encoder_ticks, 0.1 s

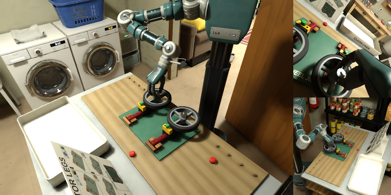R joints 62 69 -93 140 24 -88 105, 385 -212 110, 0 1 -100, 89 -45 -1, 18, tips 14 29 124, 24 61 124, 6 63 125, -10 43 56, -22 42 51. Torso joints 792. Base. Camera 1060 118 703, -67 -39 -64, -47 88 -5
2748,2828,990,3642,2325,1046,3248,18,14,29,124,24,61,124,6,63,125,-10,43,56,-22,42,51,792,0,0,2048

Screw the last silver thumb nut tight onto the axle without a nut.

2726,2704,1050,3583,2433,803,3507,3,17,49,118,23,55,123,5,52,121,-11,42,56,-21,41,51,791,0,0,2048
